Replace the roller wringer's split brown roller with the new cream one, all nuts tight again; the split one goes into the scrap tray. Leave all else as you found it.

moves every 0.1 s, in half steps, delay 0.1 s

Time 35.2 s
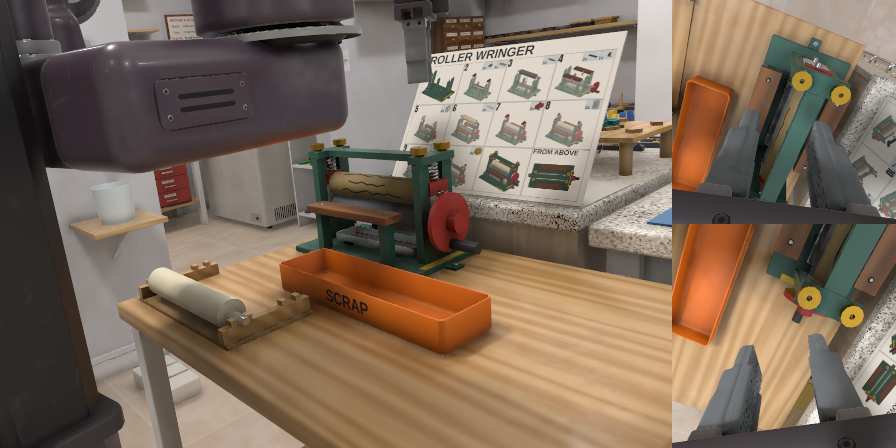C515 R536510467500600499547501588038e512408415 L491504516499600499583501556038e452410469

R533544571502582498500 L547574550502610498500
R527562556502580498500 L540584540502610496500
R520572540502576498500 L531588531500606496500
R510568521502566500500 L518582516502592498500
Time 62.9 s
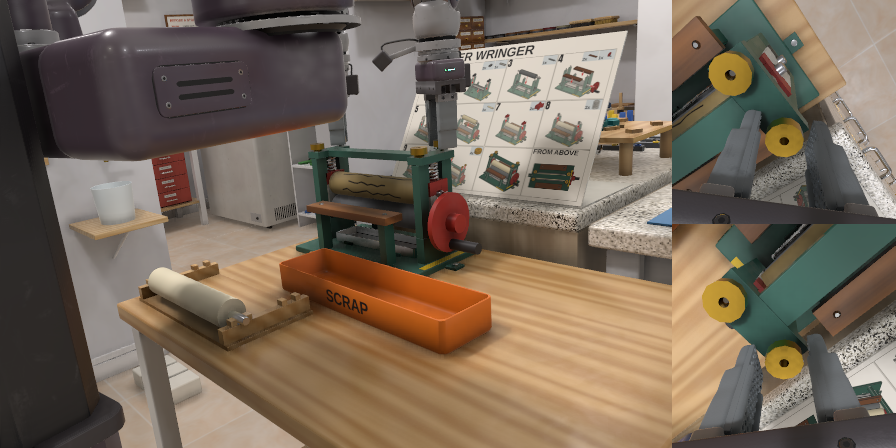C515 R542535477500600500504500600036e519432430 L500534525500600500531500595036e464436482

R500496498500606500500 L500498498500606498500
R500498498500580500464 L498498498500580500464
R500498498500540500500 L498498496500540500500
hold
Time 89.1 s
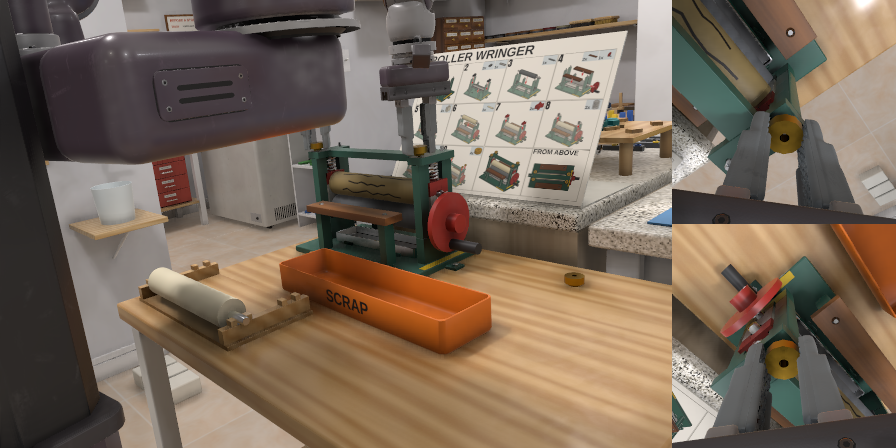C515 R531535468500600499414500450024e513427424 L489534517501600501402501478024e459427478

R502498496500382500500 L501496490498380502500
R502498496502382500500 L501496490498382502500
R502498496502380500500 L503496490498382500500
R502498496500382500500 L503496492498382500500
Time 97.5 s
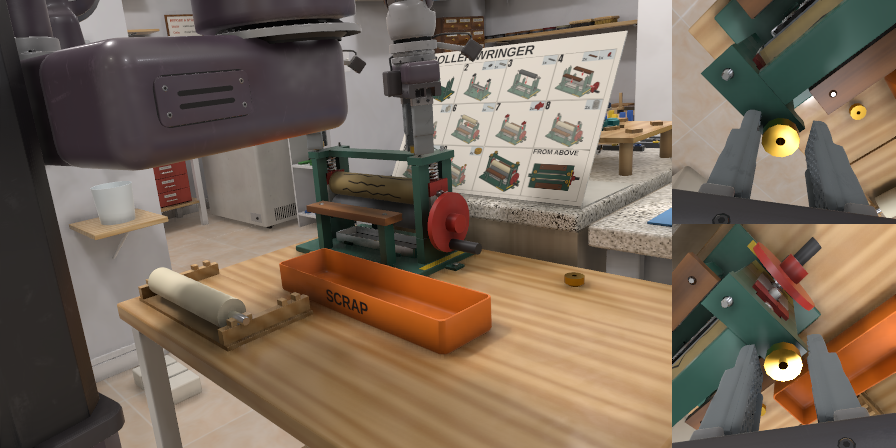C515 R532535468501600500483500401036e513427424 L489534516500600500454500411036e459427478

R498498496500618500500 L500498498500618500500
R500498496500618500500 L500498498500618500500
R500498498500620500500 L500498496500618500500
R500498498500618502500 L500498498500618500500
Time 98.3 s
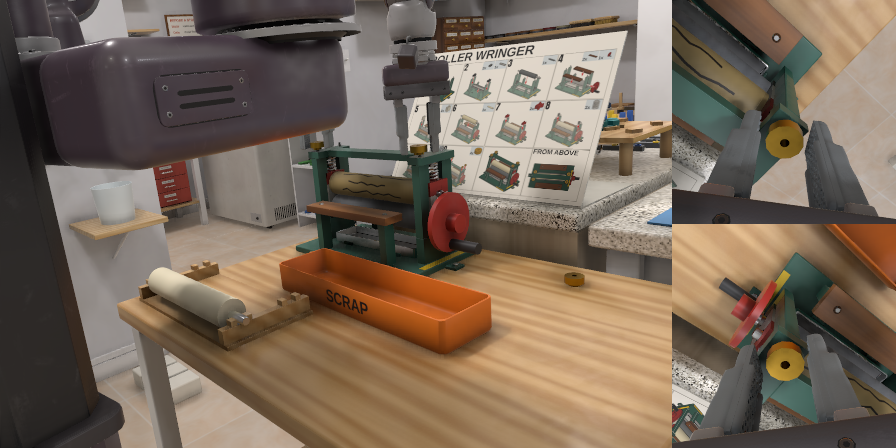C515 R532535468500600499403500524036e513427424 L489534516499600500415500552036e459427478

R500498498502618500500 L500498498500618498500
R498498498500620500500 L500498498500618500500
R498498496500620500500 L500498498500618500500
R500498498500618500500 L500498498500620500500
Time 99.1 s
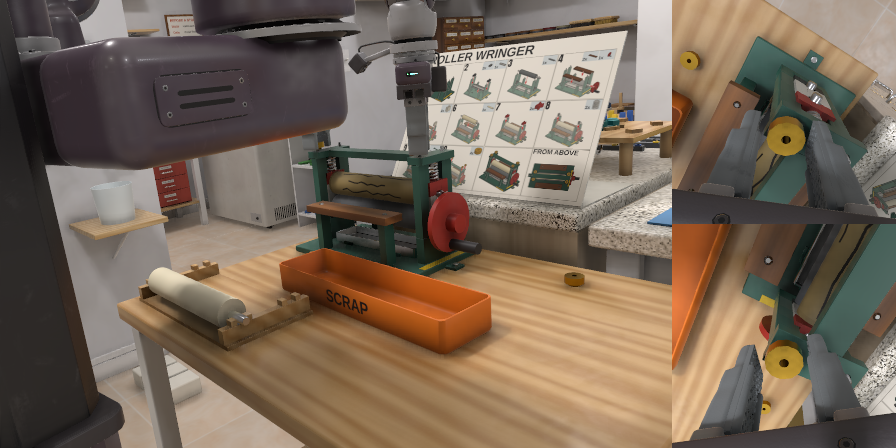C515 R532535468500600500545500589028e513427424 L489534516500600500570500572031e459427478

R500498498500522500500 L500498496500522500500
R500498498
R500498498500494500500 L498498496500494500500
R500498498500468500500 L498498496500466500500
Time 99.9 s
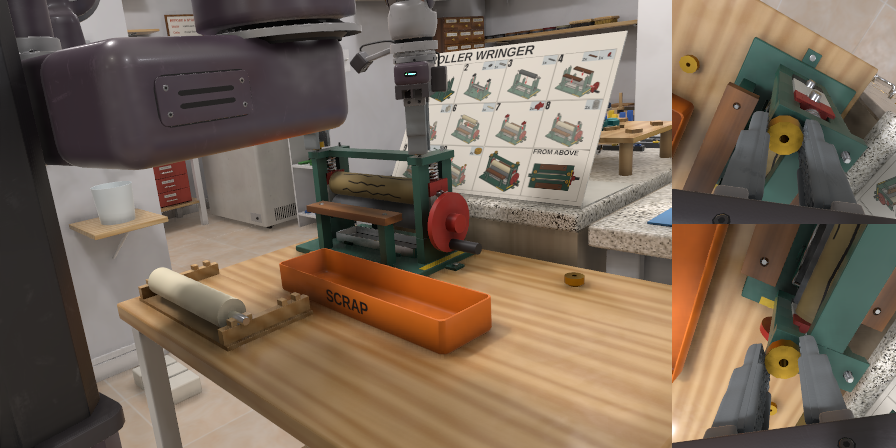C515 R532535468499600500507500600025e513427424 L490534516500600500534500594025e459427478

R500496496502390500500 L497496494500380502500
R500496496502390500500 L497496494500380502500
R500496496500390500500 L497494494500380502500
R500496496500392500500 L497494492500380502500
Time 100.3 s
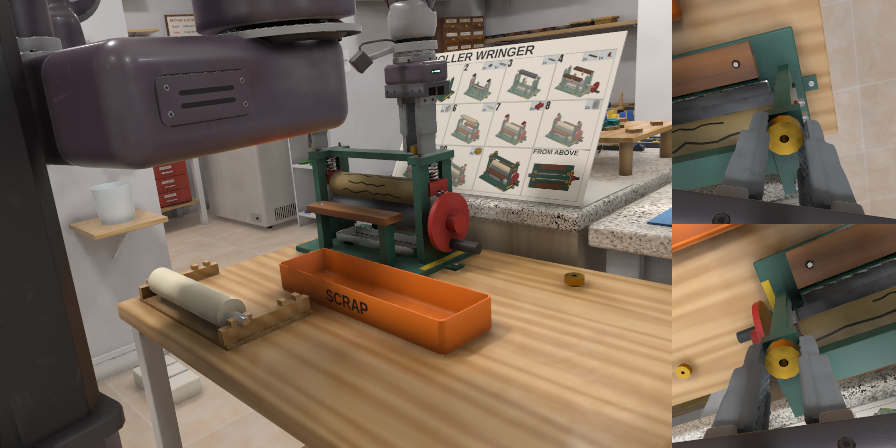C515 R532535468500600499432500574025e513426424 L490534516500600500450500587025e459427478

R500494496502390500500 L497494492500380502500
R500494496502390500500 L497494492500380502500
R499494494500390500500 L499494492500380502500
R501494494500390500500 L499494492500380502500
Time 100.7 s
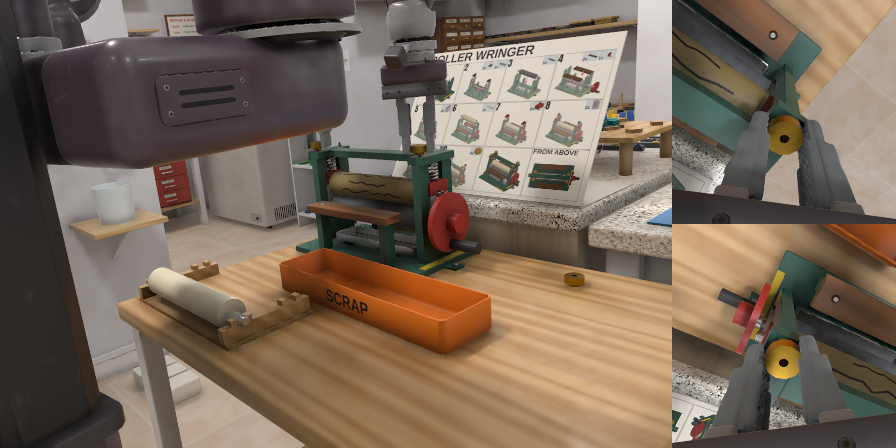C515 R531535468500600499400500502025e513426424 L489534516500600500402500518025e458427478

R501494494500390500500 L499492492500380502500
R502492496500392500500 L499492492500380502500
R502492496502392500500 L501492492500380502500
R502492496502390500500 L501492492498380500500
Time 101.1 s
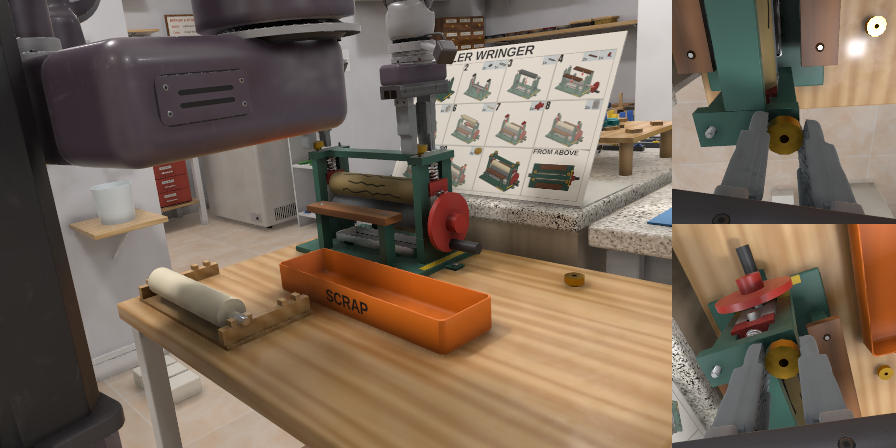C515 R531535468500600499430500429025e513426424 L489534516500600500423500436025e459427478

R504492496502390498500 L501492492498380500500
R504492496502390498500 L501490492500380500500
R504492496500394500500 L501490494500386500500
R502494496500414500500 L501490494500406500500
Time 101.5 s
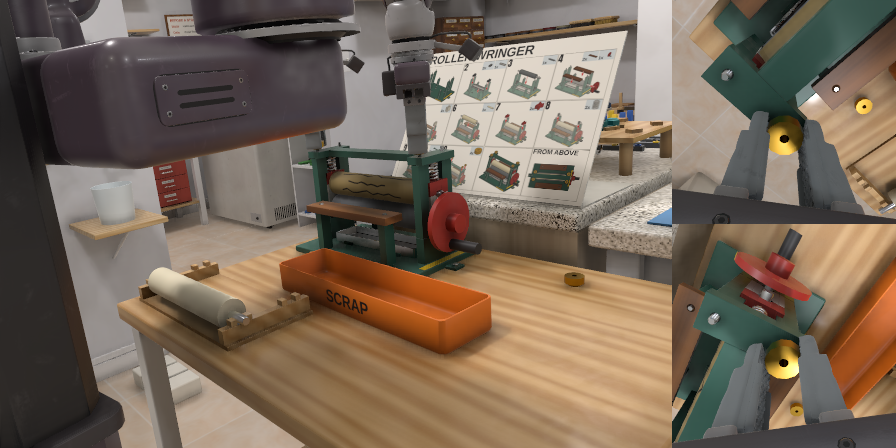C515 R531534468500600500504500400025e513425424 L489533516501600500499500400025e458426478

R500498498500440500500 L502498496500432500500
R500498498500468500500 L502500498500464502500
L500498500500488500500
R500498498502498500500 L500498500500498500500
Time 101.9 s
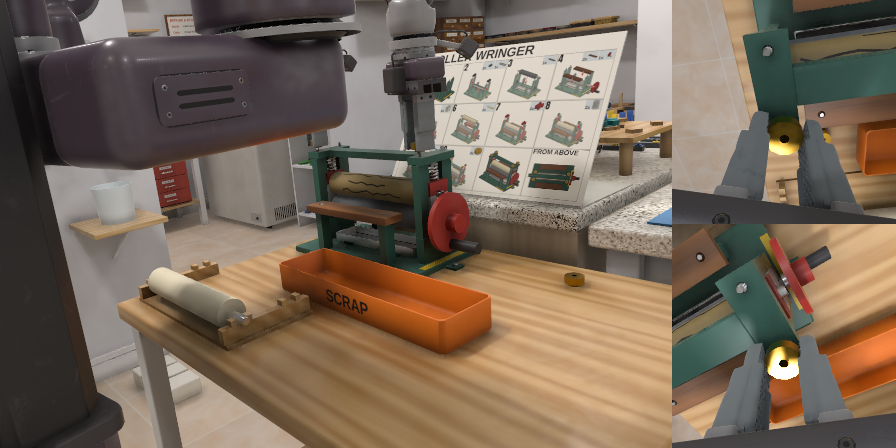C515 R532534468500600500541500409025e513426424 L490533516500600500540500408025e458426478

L498498498
hold
R500496496500504500500 L498494496500502500500
R501476494500514500500 L495476494500512500500
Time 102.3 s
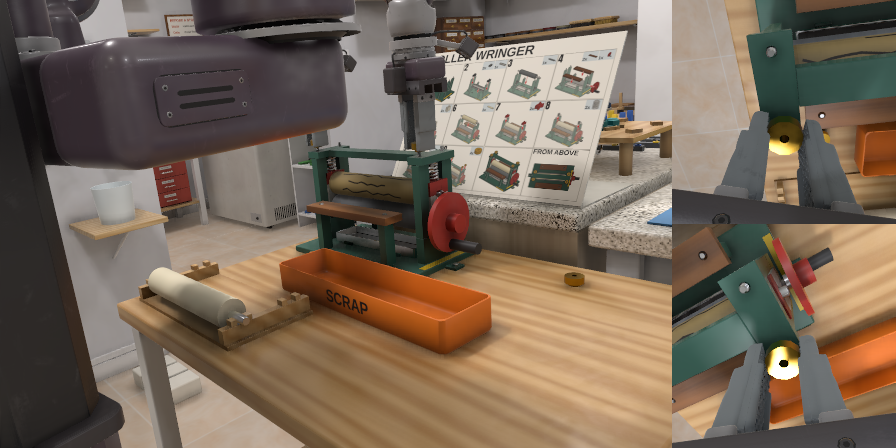C515 R532534468500600500540500408025e513425424 L489532516500600500540500408025e458426478

R506454483500530500500 L491456487500526500500
R521448452500560500500 L466448465500552500500
R537458420498586500500 L442456441500578500500
R547484401498602500500e521476444 L426480425500594500500e478466478
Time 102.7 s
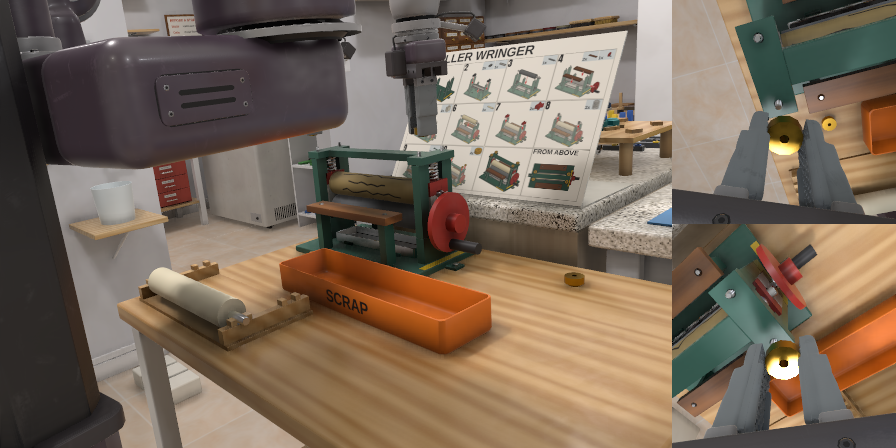C515 R536525459500600501500501400025e514417415 L483524509501600501504501400025e453416471

R552512397498608500500 L420510417498600500500e469464473
R551542403498608500500e518502478 L424542423498602500500e476492484
R546566413498608500500 L431566432498604500500
R537586428498610500500 L442586443498606502500
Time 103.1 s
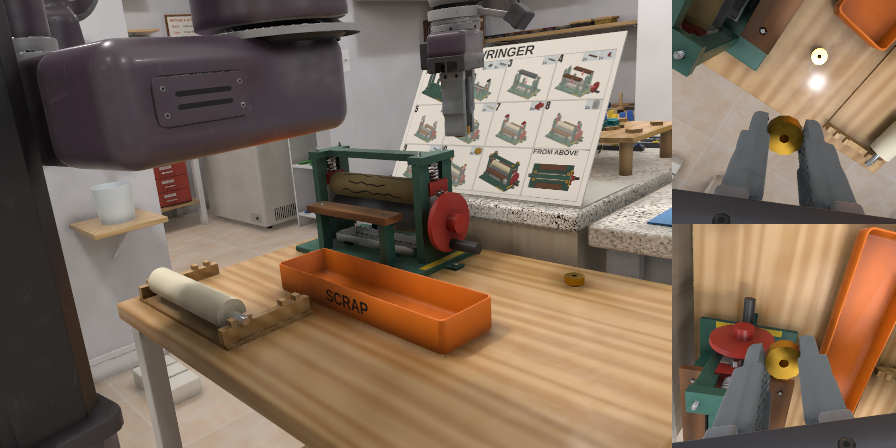C515 R545530441500600500436501423025e521418408 L469529495501600500442500418025e448413468

R530598441498610500500 L453598454500604500500
R521608452498610498500 L462608463500604500500
R516612462500610498500 L471610473500604500500
R512616475500610498500 L480614480500604498500
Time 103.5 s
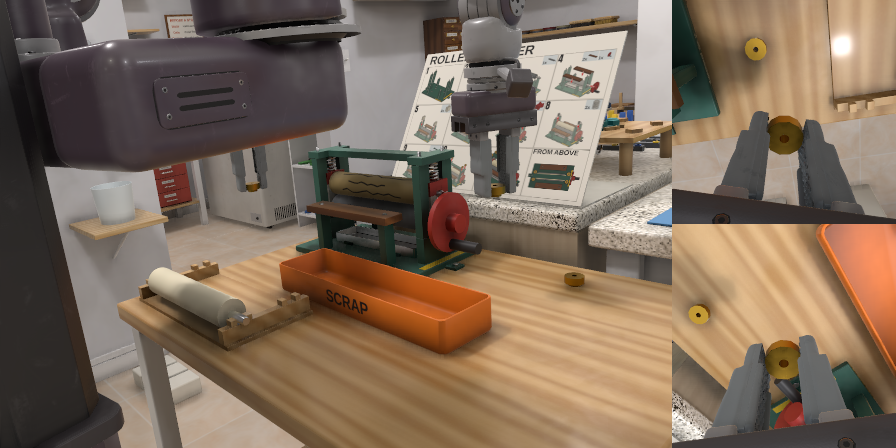C515 R551552430499600499400499493025e532433410 L460551486499600499402499482025e452429476

R506616481500608498500 L487614485500600498500
R503604488500594498500 L491600491500586498500
R499586492502574498500 L495576494502566498500
R498564496502544498500 L498554498502538498500
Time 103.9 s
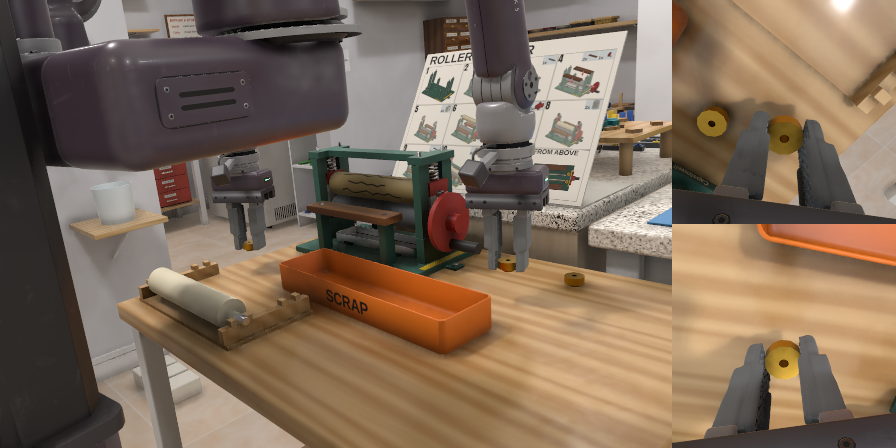C515 R553575426499600499421500562025e538452414 L457575484499600499412500548025e453450478

R498542498 L500534500
R498520498 L500516500
hold
hold
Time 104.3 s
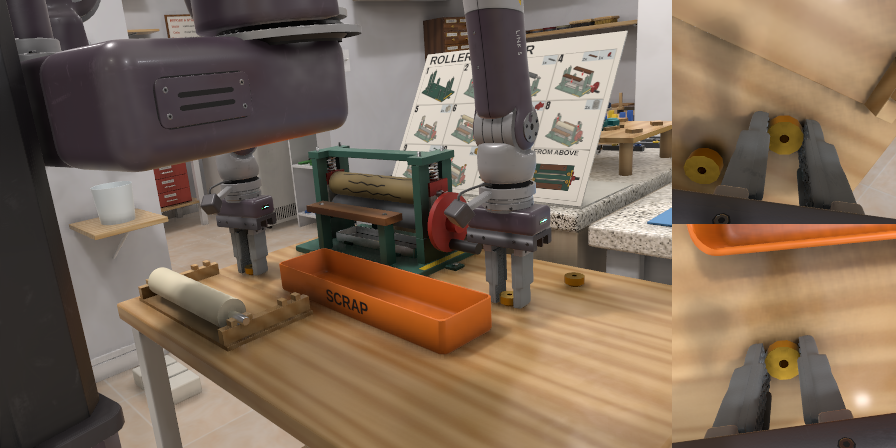C515 R552582426500600499430500571024e539457415 L457581484500600500418500557025e452455477

hold
hold
L498500500
hold
hold
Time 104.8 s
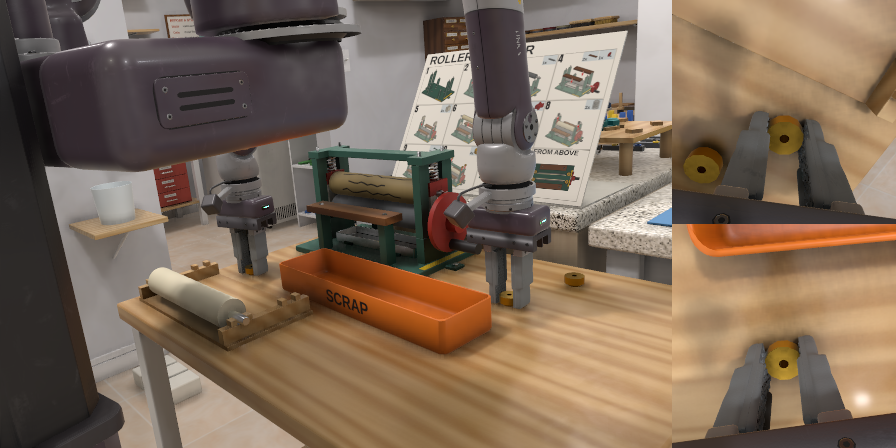C515 R552582426500600500430500571024e539457415 L457581484500600500418500557025e452455477

hold
R500500498500500500514 L500498500500500500513
hold
hold
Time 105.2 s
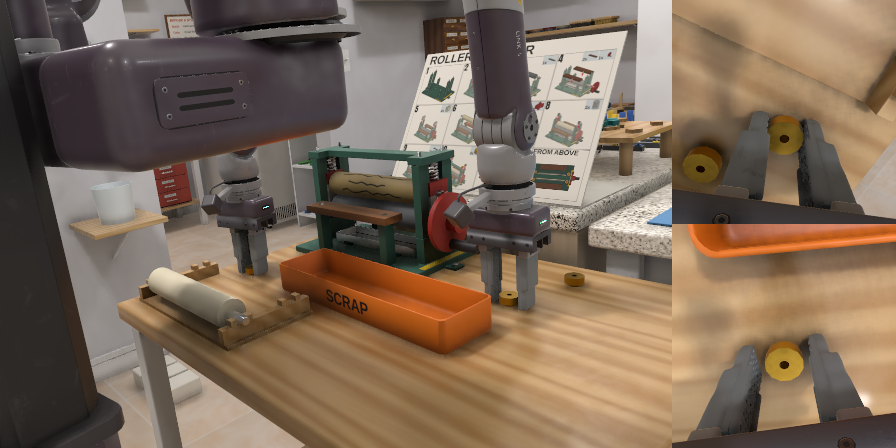C515 R552583426500600499430500571038e539458415 L458581484500600500418500557038e453455478

R498498500
R498484500e491490493 L498490498
R498460498500498500500e487470485 L498474498
R496432502500486500500 L500460500500508500500
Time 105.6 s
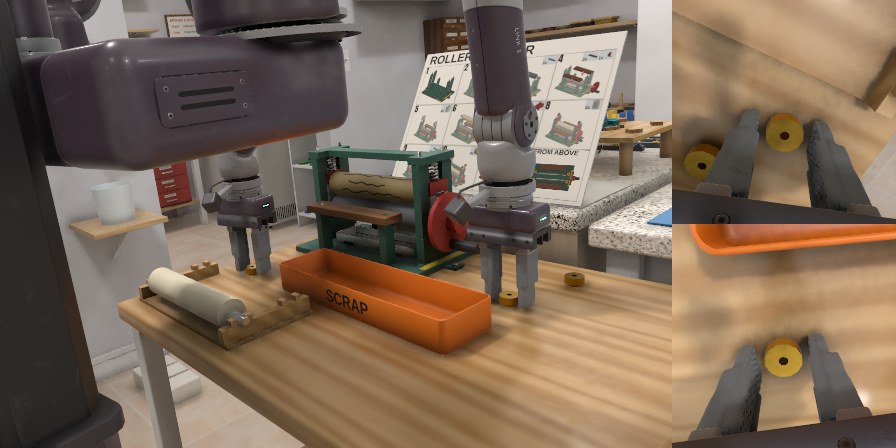C515 R552579426500600499429500571038e537454413 L457579484500600499418500557038e453453478

R493406511500468500500 L505452508500522500500
R484392524500454502512 L512446519500538500500
R478392538500450502500 L524442536500552500500
R474408545498456500500 L526448542500554500532
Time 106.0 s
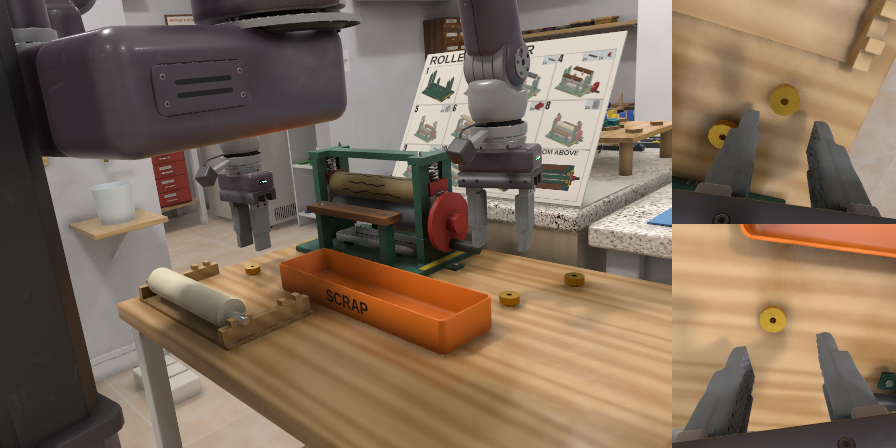C515 R550558431500600500412500547050e531436412 L460568489500600500435500576038e455442481

R476434543498466500500 L521462534500544500500
R479458534498474502500 L516474525500532500500
R481468530500478502500 L516478523500526500500
R483468530500480502500 L514478521500526500500
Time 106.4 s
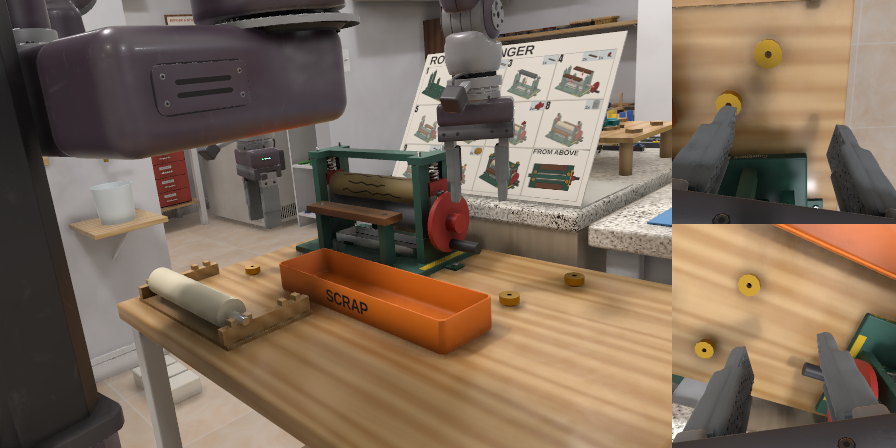C515 R545546440500600499403500526050e525428413 L465560496500600500459499591070e459435487

R481466530500480502500 L514478521500528500500
R469456551500470500500 L523468534498542500500
R455444579500456500500 L535454553498560500500
R445442600500448500500 L546444564498572498500
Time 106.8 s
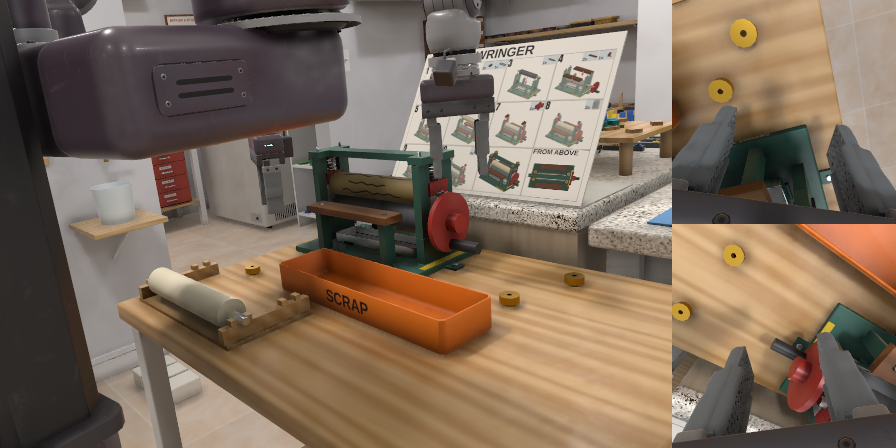C515 R538536454501600499400501500050e518424416 L471553505499600501494499600070e459430487

R442448604500446502500 L547446566498574498500
R440456606500444502500 L545448566500574498500
R440462608502444502500 L545448566500572500500
R440468608502446502500 L544450564500570500500
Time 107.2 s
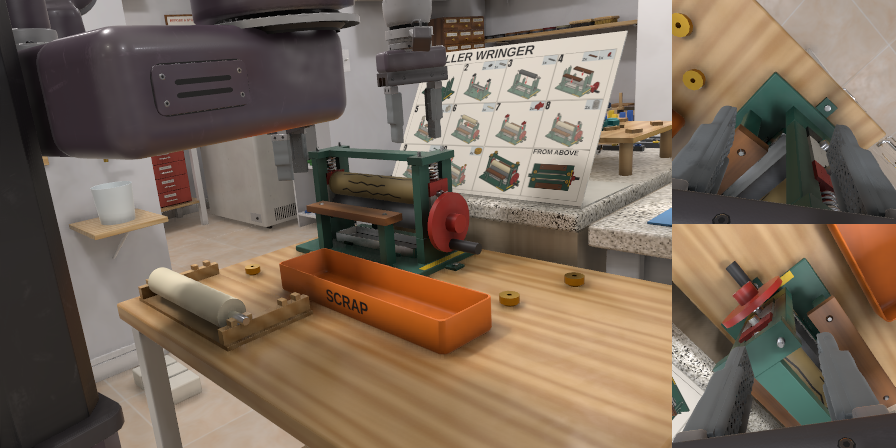C515 R528528474501600499406500465050e510425425 L479543517500600500540500592070e458427486

R440472608502448502500 L542456560500566500500
R449480593502454502500 L533464549502554498500
R461488570502464500500 L523474534502538498500
R476496539502480500500e491516531 L514484517502522500500e502510504
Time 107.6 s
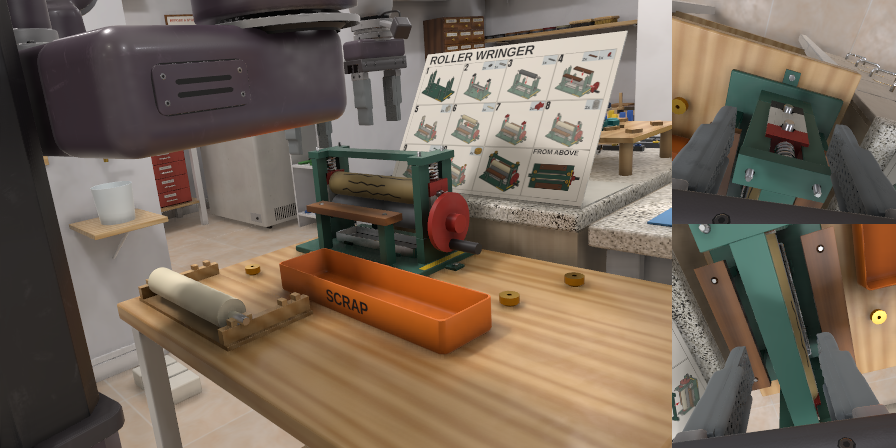C515 R517524494501600499423500436050e504433435 L487535528500600500573500569070e458430487

R491498513 Le500508500
hold
hold
L500496498
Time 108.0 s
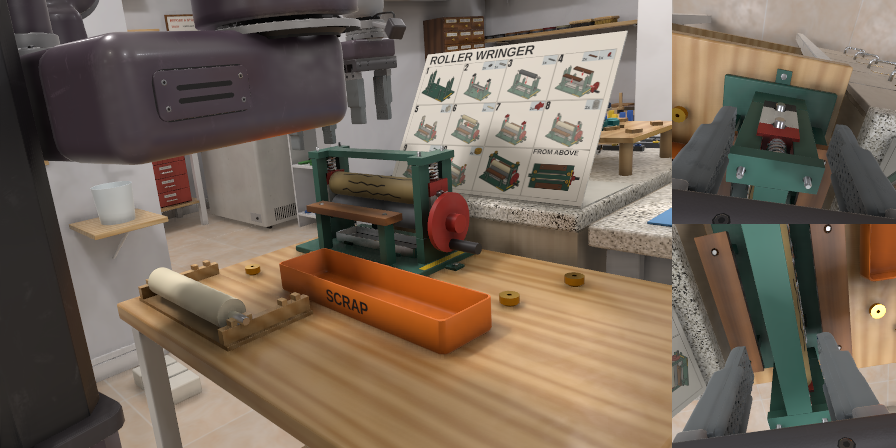C515 R516524496501600499425500434050e504433436 L487534529500600501575500566070e458430486

R500500496
R500508498
R502524498
R502540498
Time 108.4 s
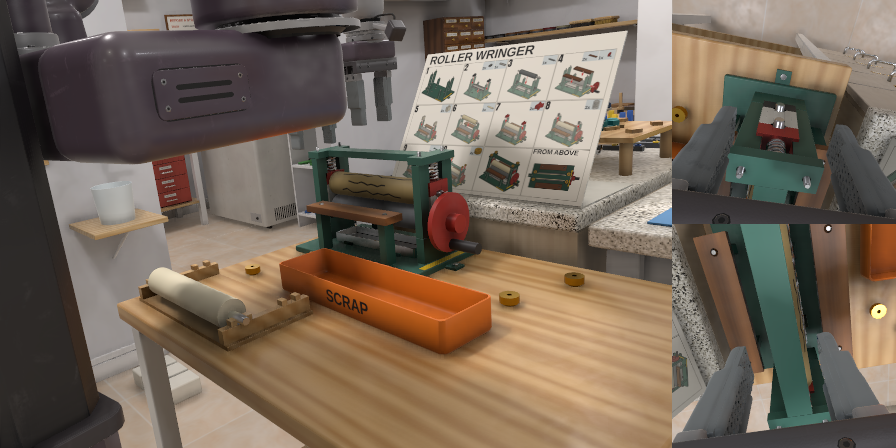C515 R516527496500600499425500434050e504435437 L487534529500600501575500566070e458430486

R502546500502498502500
R500546498
R500544498
R500534498
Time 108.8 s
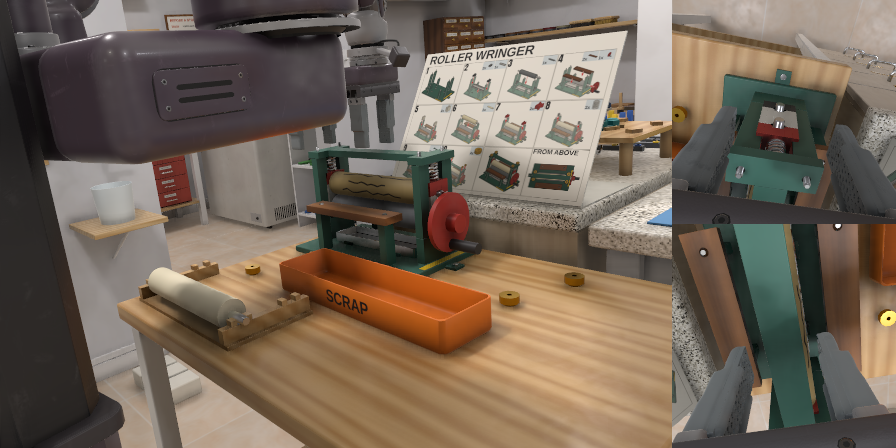C515 R516537497500600500425499433050e504441439 L487535529500600501575500566070e458430486

R500518496
R502502496500500500460
R502498496500500500460
R500498498500500500468
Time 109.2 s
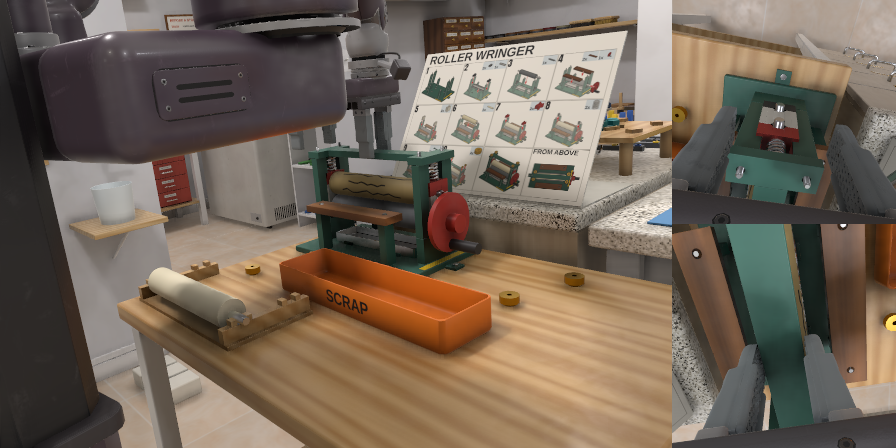C515 R516539496500600500425499433030e505443440 L487534529500600501575500566070e458430486

hold
R500492498
R500476496
R500460498
R500454498
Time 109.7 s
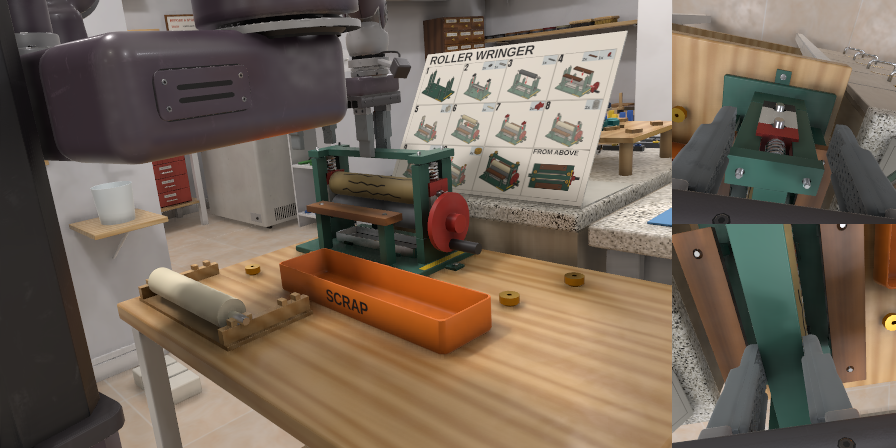C515 R516537496500600499425499433030e504440439 L487535529500600501575500566070e458430486

R500460496
R500476496
hold
R500496498
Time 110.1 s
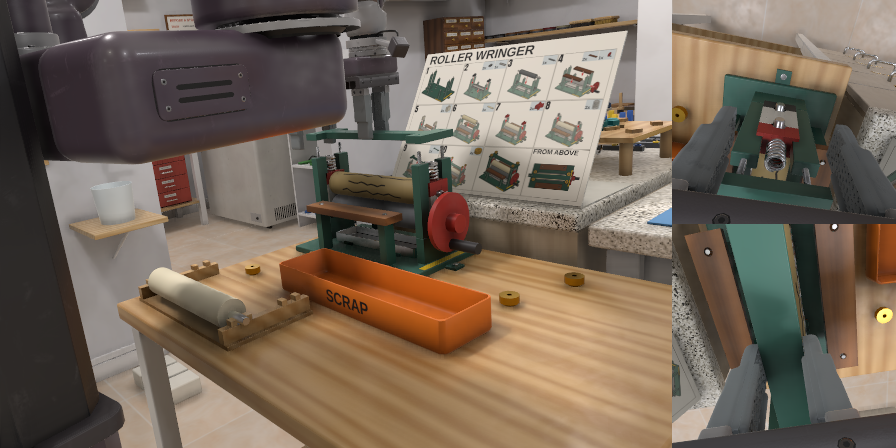C515 R516531496500600499425499433030e504437438 L487534529500600501575500566070e458430486

hold
R501488494502504500500
R505470487502514500500
R515456472500526500500
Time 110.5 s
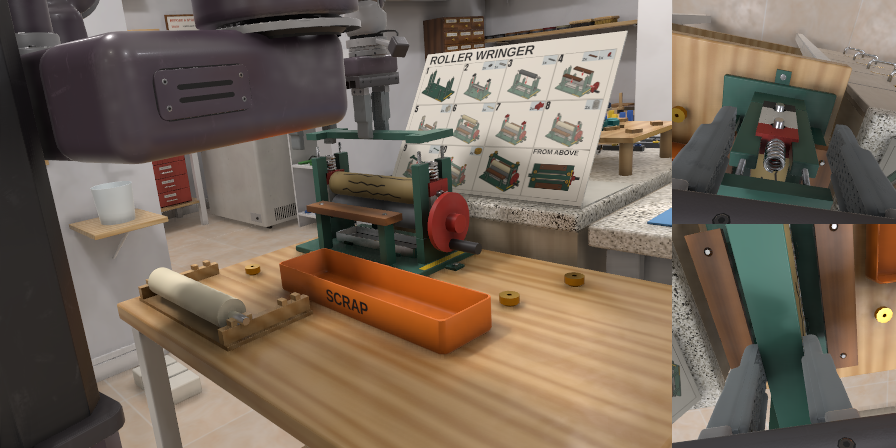C515 R517530496500600500424500435030e504435437 L487535529500600501575500566070e458430486

R535464442498542500500
R552480415498558500500
R560498398498568500500
R564512391498570500500
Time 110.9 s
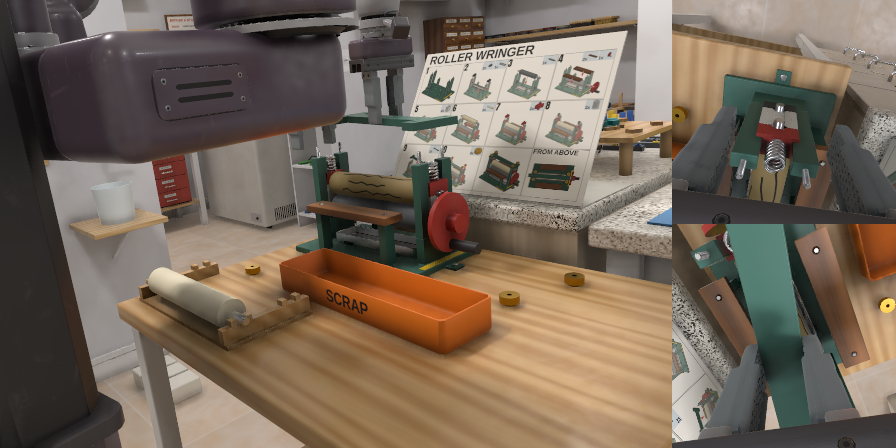C515 R524524483500600501406500466030e509424428 L487535529500600501575500566070e458430486

R566522389498572500500
R566528391498572500500
R564536393498574500500
R562540394498574498500e550500473 Le500504502
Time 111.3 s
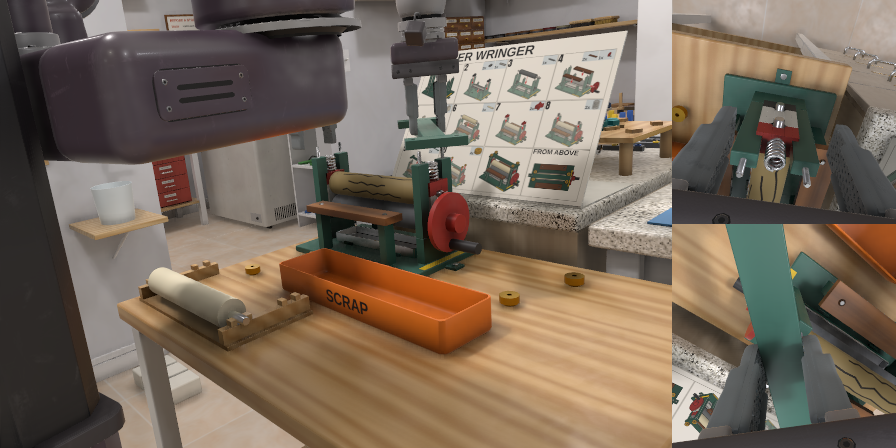C515 R540531458499600501403499526030e518420418 L487534529500600501575500566070e458430486

R562544396496572498500
R560548396498568500500
R560552398498560500500
R559554400498544500500
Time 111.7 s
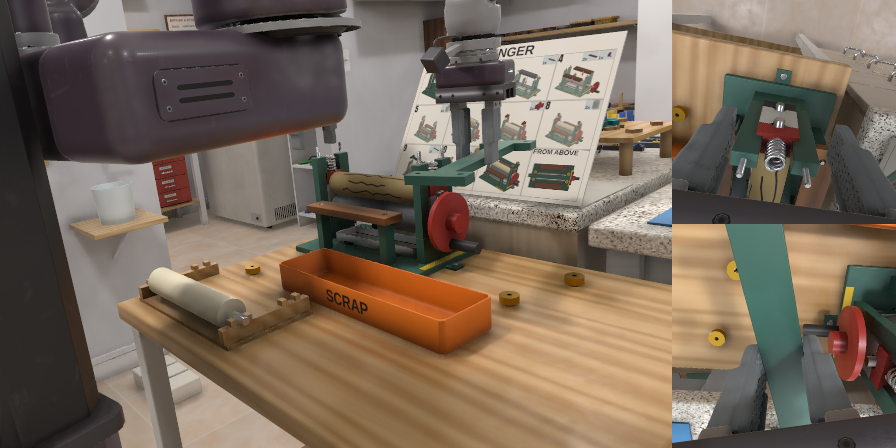C515 R551540439500600501425499566030e530423411 L487535529500600501575500566070e458430486

R557560402498522498500
R555566406
R551572409
R548578415
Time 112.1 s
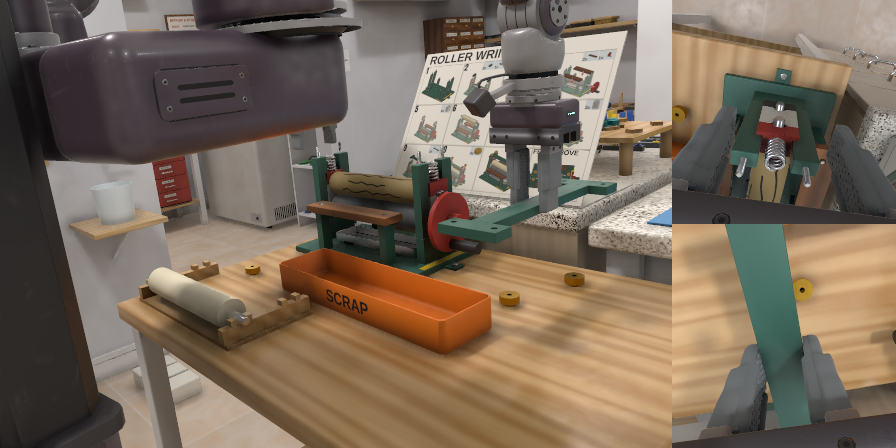C515 R563554419500600500435500576030e544433403 L488534529500600501575500566070e458430486

R543588424
R534592438
R520582460
R508564481
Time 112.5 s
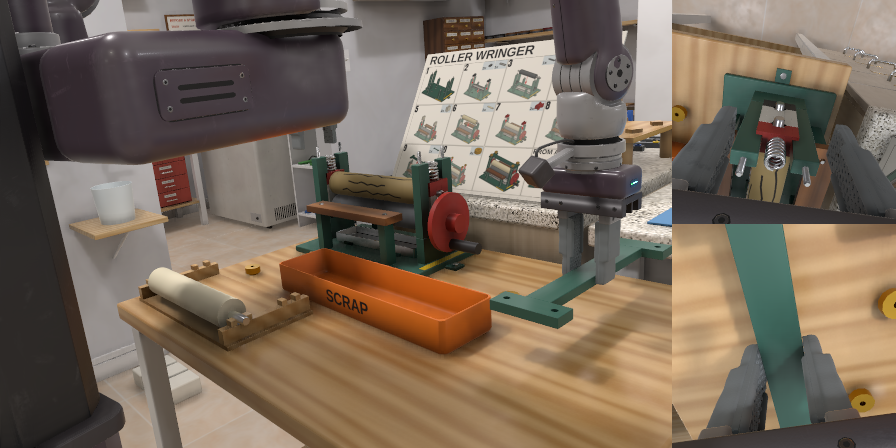C515 R572573405499600500435500576030e554450397 L488534529500600501575500566070e458430486

R501546492
R498530498
R498512500
hold
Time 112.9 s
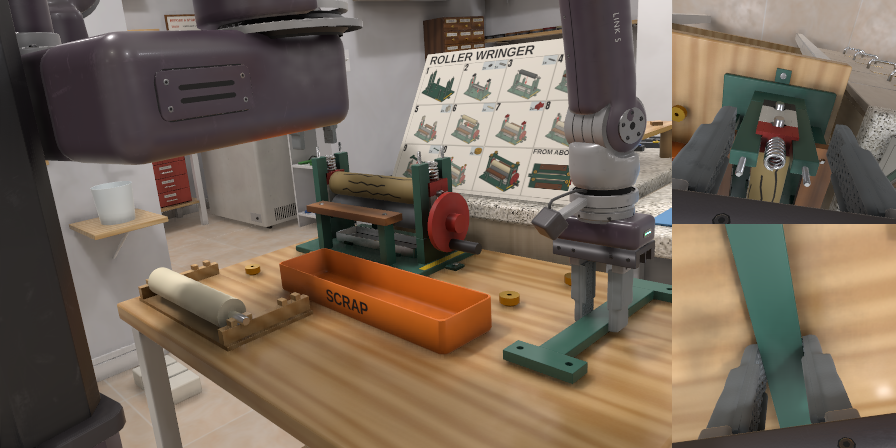C515 R572582404500600500435500576030e556457397 L488534529500600501575500566070e458430486

hold
R498502498500502500520
hold
R498500498500500500500
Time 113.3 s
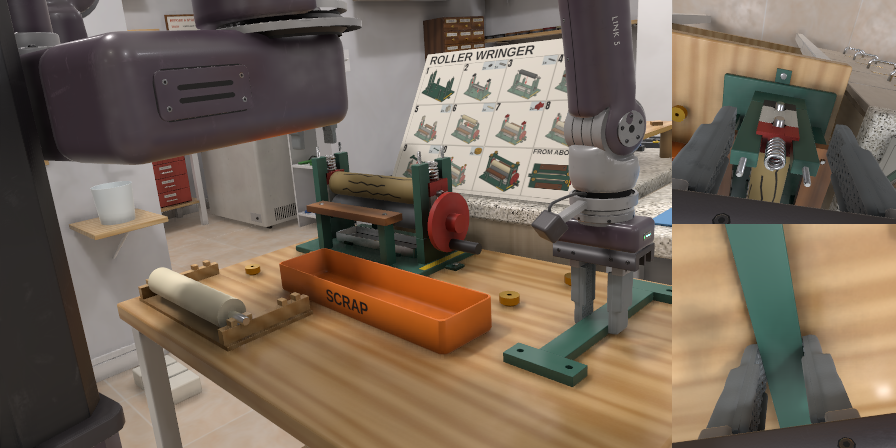C515 R572583404500600500436500576050e556458397 L488534529500600501575500566070e458430486

R498498498
R498488498
R498464500500496500500
R493436509500484500500
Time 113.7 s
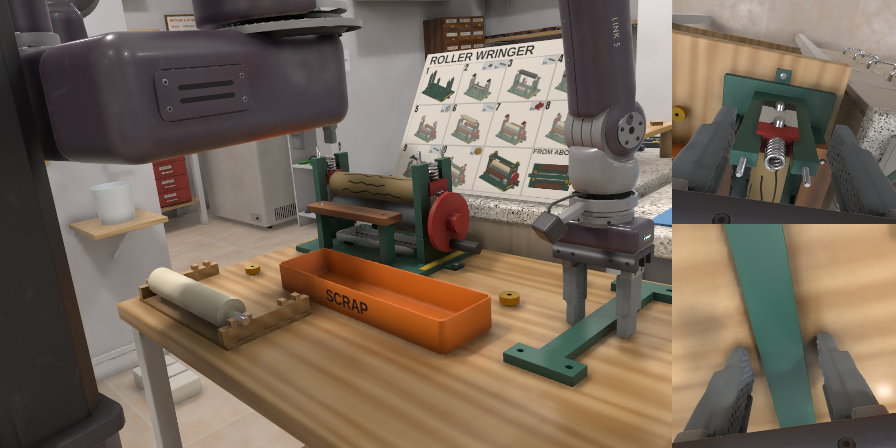C515 R572581404500600500435500576050e555454397 L488534529500600501575500566070e458430486

R481414532500458500500
R470404559500438500520
R458408582500426500500
R449418597498422502500
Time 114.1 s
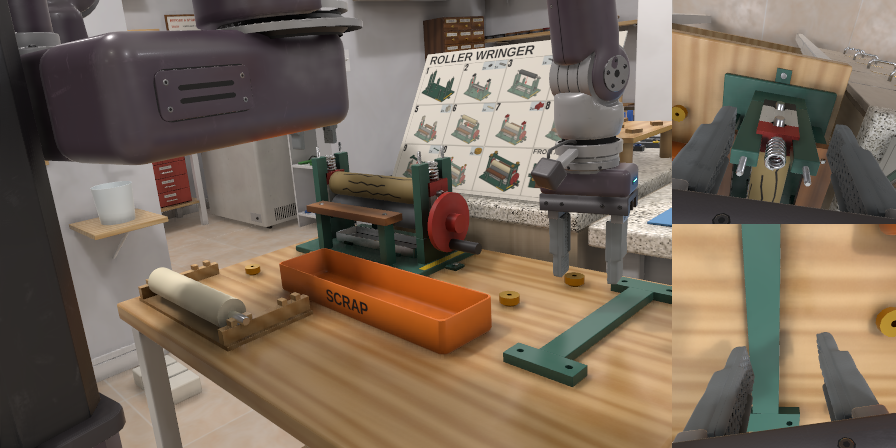C515 R569563413501600500414501550067e546438403 L488534529499600501575500566070e458430486

R446428606498422502500
R444434610500420502500
R442438612502422502500
R443442614502422502500
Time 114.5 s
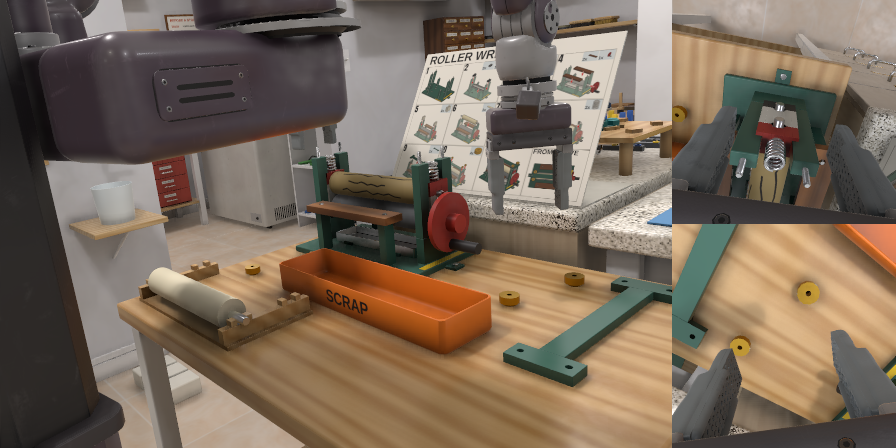C515 R557547438501600500401501488070e533428414 L488535529500600501575500566070e459430486

R441446614500422502500
R444452608500426502500
R454462589500440502500
R468474563502458502500
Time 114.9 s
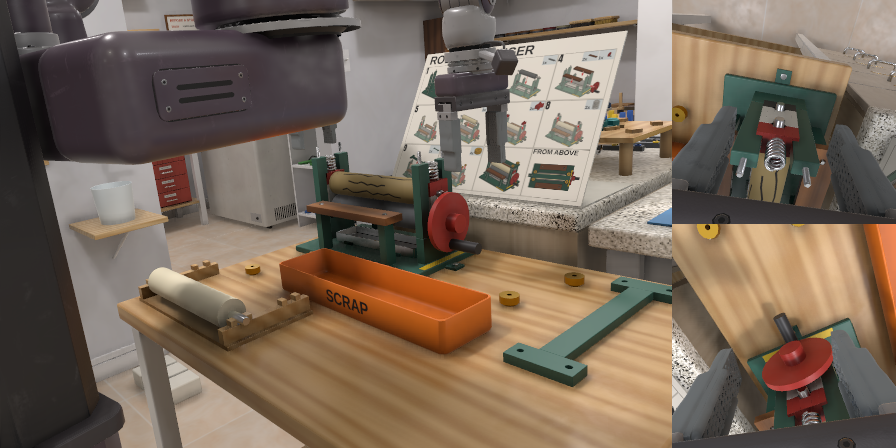C515 R546537460501600499419500441070e522426422 L487535529500600501575500566070e458430486

R485488530502478502500
R495496507
hold
hold
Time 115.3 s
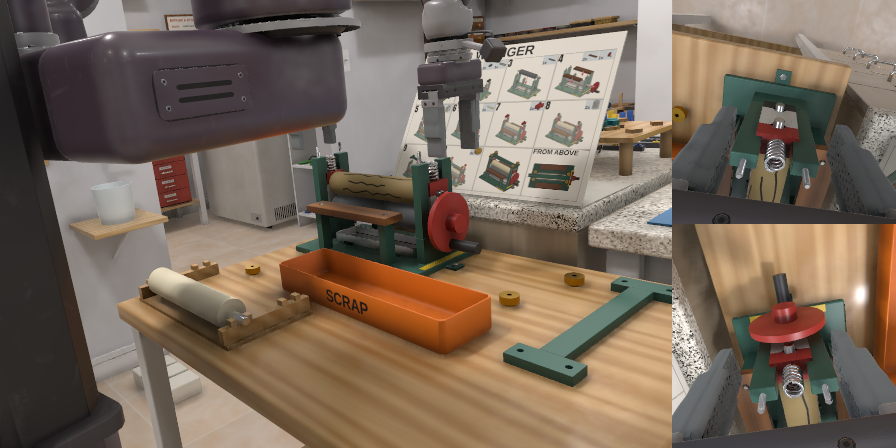C515 R544536464500600500426500433070e521426424 L487534529500600501575500566070e458430486

R494520503500502500487 L503522494500500500487
R489544509 L507546487
R487558511 L511558485498502498500
R487556511502500500500 L511556485
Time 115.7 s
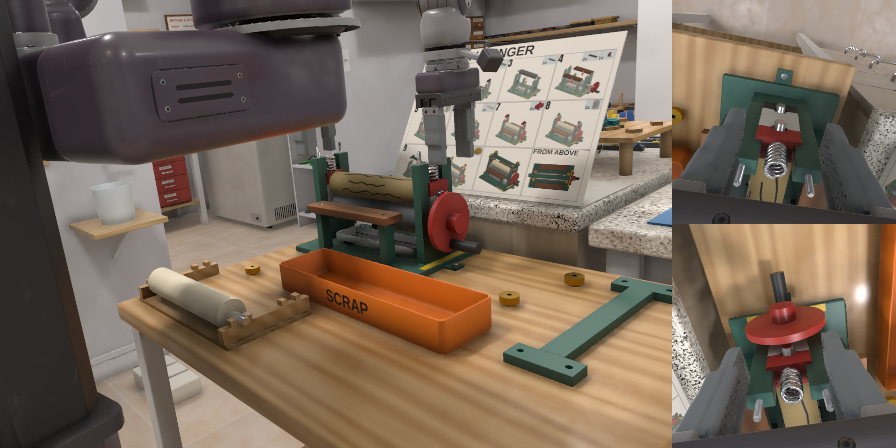C515 R543542466500600499425500434057e521432427 L488541527500600500575500566057e461436488

R487542509 L511540485
R489524507 L509522485
R492508503 L503508490
R496500500502500500460 L499500494500500500460
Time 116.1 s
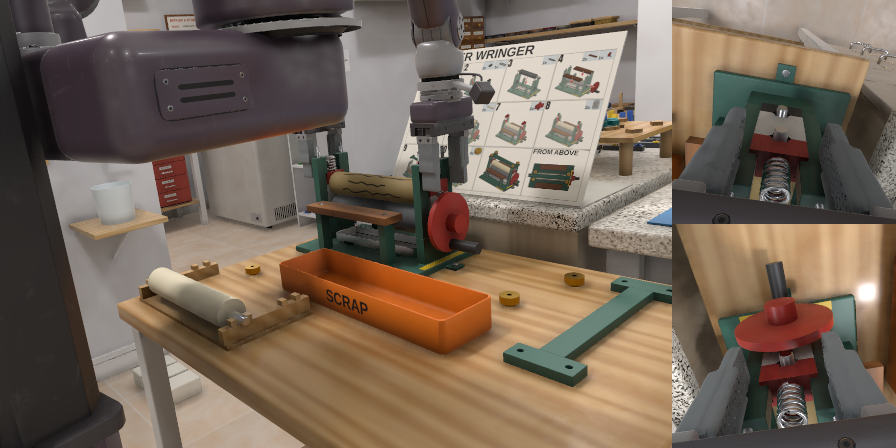C515 R540550468500600500425500434057e521437430 L491549525500600500576500565057e463440488

R500498498500500500460 L500498496500500500460
R500498498500500500460 L500498498500500500460
R498498498500500500490 L500498498500500500490
R498494498500500500490 L500494498500500500490
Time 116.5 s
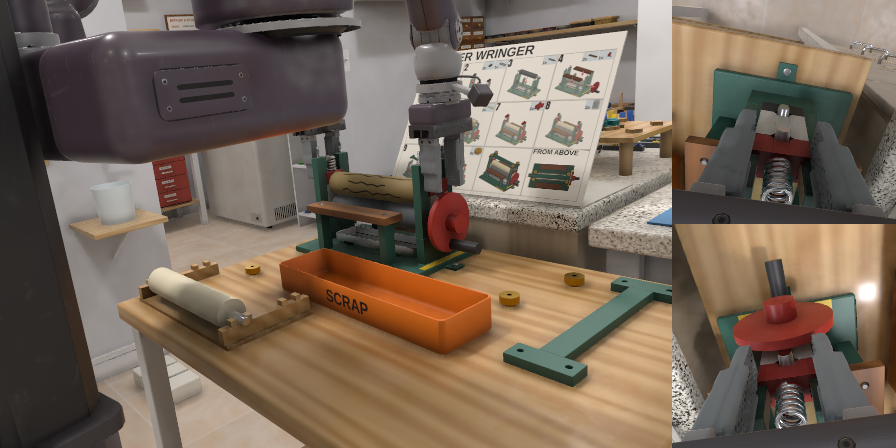C515 R540550468500600500425500434043e521437430 L491549525500600499575500566043e463440488

R500480498500500500490 L500480498500500500490
R500462498 L500462498
R498448498 L500450496
R498444498 L500444496
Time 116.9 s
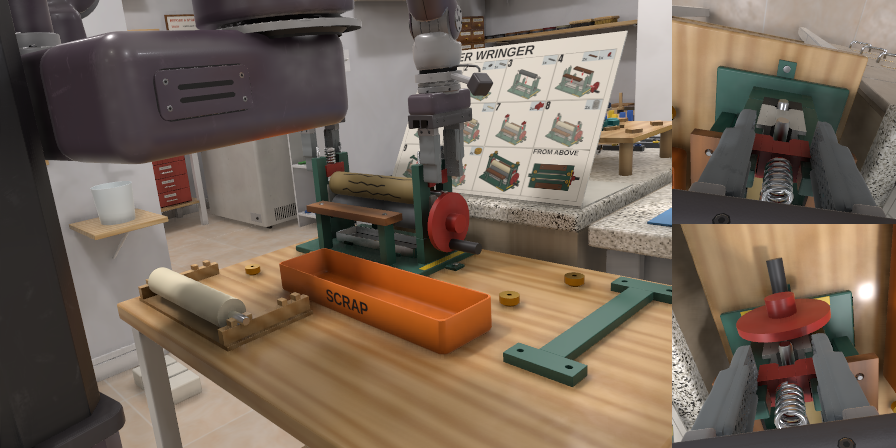C515 R540544468500600500425500434043e520432428 L491543525500600500575500566043e462435487

R500444498 L500442498500500500500
R500444498 L500444498
R498448498 L500448498
R498454498 L500454498
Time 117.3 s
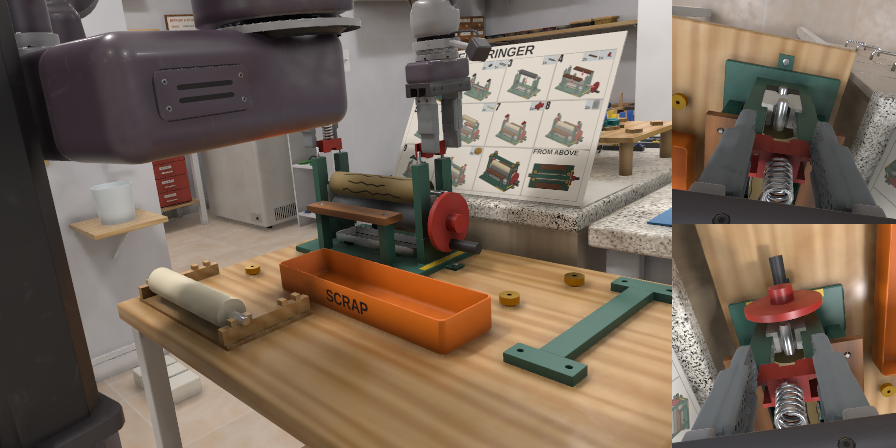C515 R540531469500600500425500434043e518425425 L491530525500600500575500566043e460427484

R500472498 L500472498
hold
L500498498
hold
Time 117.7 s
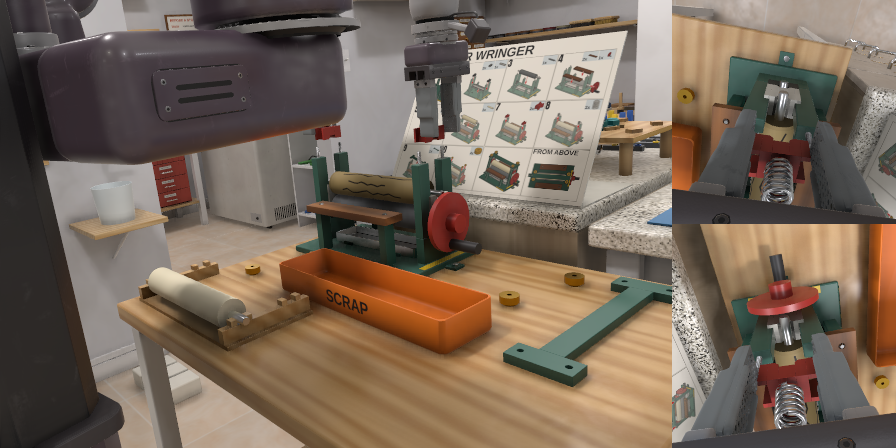C515 R540529469500600500425500434043e518423424 L491528525500600500575500566043e459426483

hold
R498498496
L498496496
hold
